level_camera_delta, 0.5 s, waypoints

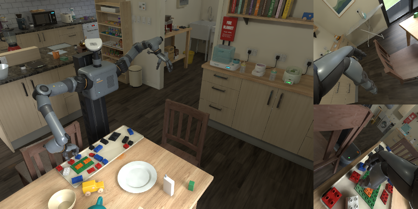R -569 1041 1032, 1 100 1, 41 -1 91, 39, tips 17 18 124, 26 74 125, 6 74 124, -13 40 67. L 60 674 1667, 1 100 0, -91 1 42, 96, tips 17 13 122, 29 -106 123, 6 -107 125, -18 -107 121. Base. Camera 1106, 0 52 85, 100 0 0

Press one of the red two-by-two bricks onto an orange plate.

R485517497499500501501t500500500i500501500m500501500r500500500 L500500500 B500500500
